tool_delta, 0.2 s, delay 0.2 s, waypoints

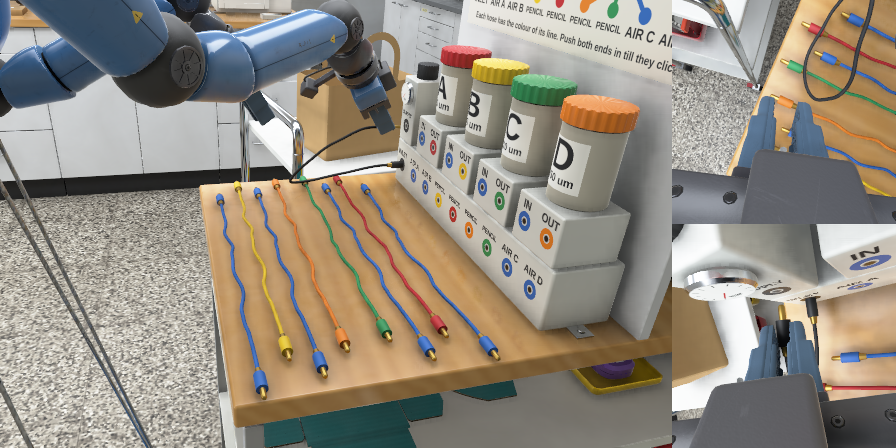R 99 290 970, 41 77 49, 25 42 -87, 11. L -115 276 943, 46 85 26, 49 0 -87, 17. Base. Camera 415, 2 46 89, 100 -5 0

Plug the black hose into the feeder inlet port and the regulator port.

R510499506499501501489 L500500500499500501500 B500500500
